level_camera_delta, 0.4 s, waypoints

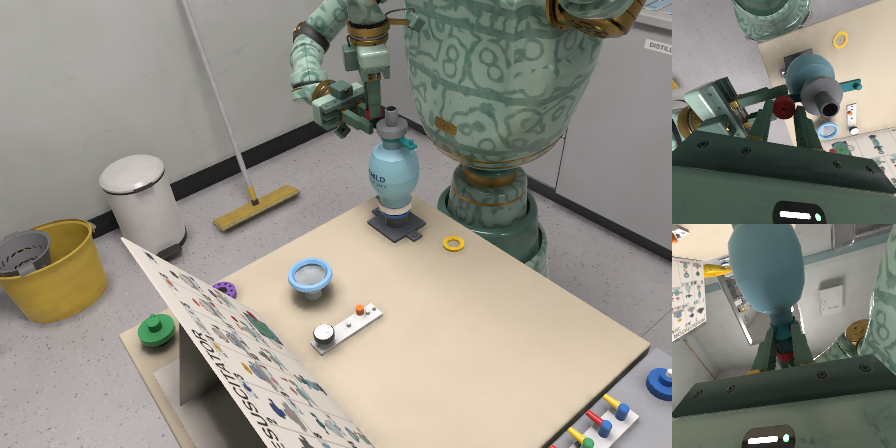R 21 505 900, 60 2 -80, 80 -1 60, 21. L 21 468 898, 0 100 0, 12 0 -99, 30. Base. Camera 712, -6 63 77, 100 10 0

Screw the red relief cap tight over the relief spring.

R500500500500500500479 L501500500500546500494 B500500501
